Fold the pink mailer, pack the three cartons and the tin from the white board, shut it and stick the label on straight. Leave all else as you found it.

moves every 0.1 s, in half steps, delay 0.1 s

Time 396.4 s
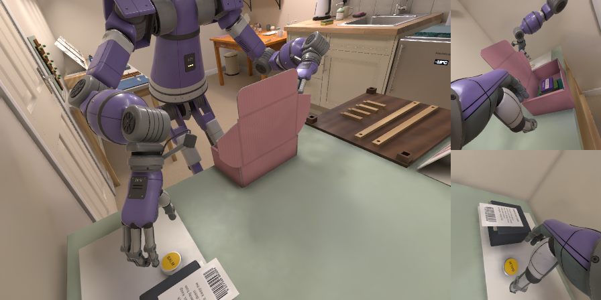C533 R455594321500600500481500402087t515496624i521598625m504598625r487598621e405545398 L550586439481594472553534578046t515484624i521423625m504423625r487422621e539571529

hold
hold
R499524498t500505500i500494500m500495500r500495500
R498546496
R500558496m500495500r500495500e513512505
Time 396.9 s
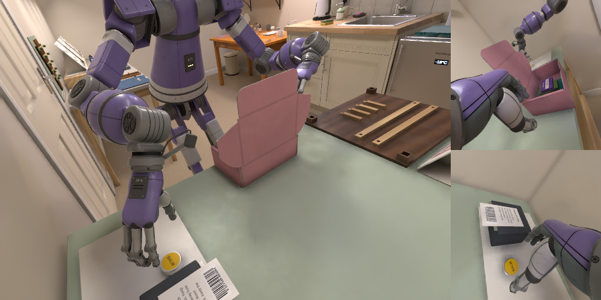C533 R455596321500600500482500402085t515497625i521596625m504597625r487597621e405546398 L550586439481594472553534578046t515484624i521423625m504423625r487422621e539571529

R500554496t500502500m500499500r500497500
R498552496t500509501i499494501m500497500
R499550498t500502500i500498500m500499500
R500544500t500506500i500496500m500498500
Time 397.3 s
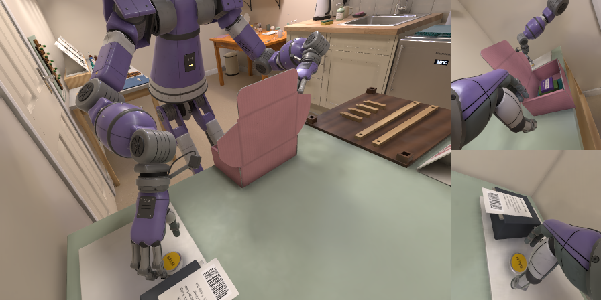C533 R455608320500600500482500402074t515502625i521591625m504593625r487592621e408549400 L550586439481594472553534578046t515484624i521423625m504423625r487422621e539571529

R500540500t500497499i500503499
R500526500i500503500
R500508500
Rm500501500
